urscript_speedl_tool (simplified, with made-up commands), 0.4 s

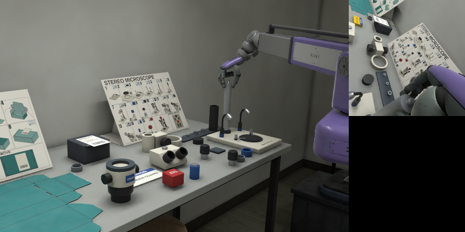R 249 285 1724, 0 100 0, -100 0 3, 25, tips 15 27 121, 24 67 123, 6 67 123, -8 30 73, -17 31 64. Base. Camera 530, 1 24 97, 100 -3 0

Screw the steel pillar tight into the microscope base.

speedl(in_tool([0.004, -0.002, 0.000, 0.00, 0.00, 1.92]), a=5)
rq_move(228)
set_thumb([0.000, 0.000, 0.000])
set_index([0.000, 0.000, 0.000])
set_middle([0.000, 0.000, 0.000])
set_ring([0.001, -0.003, -0.011])
set_little([0.001, 0.001, -0.007])
set_base([0.000, 0.000, 0.000])
